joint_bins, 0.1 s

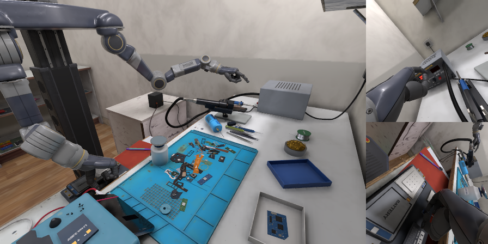R joints 6 9 3 96 34 -94 -98, 433 -166 711, 27 -9 -96, 2 100 -9, 0, tips 18 36 106, 19 55 108, 7 43 67, -10 40 59, -21 40 54. L joints 64 48 -20 57 60 -51 -49, 567 632 871, 49 9 -87, -85 -16 -50, 0, tips 33 -78 94, 29 -110 121, 5 -41 64, -9 -37 58, -22 -37 54. Torso joints 506. Base. Camera 881 -358 1149, -52 73 -45, 82 57 -4

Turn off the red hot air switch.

128 128 128 128 128 128 128 0 128 128 128 128 128 128 128 128 127 128 129 128 128 129 127 128 128 128 128 128 128 128 0 128 128 128 128 128 128 128 128 128 128 128 128 128 128 128 128 128 128 128
